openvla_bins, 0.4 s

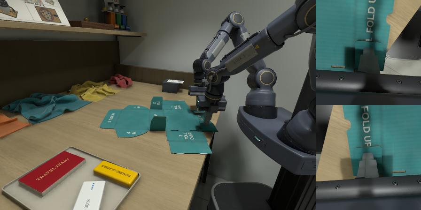R 213 23 888, -3 98 17, -100 -2 -5, 0. L 218 74 760, -4 84 54, 100 2 4, 0. Base. Camera 363, 4 -93 -36

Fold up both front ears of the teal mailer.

128 100 131 139 128 129 0 129 109 107 116 128 127 1 128 128 128
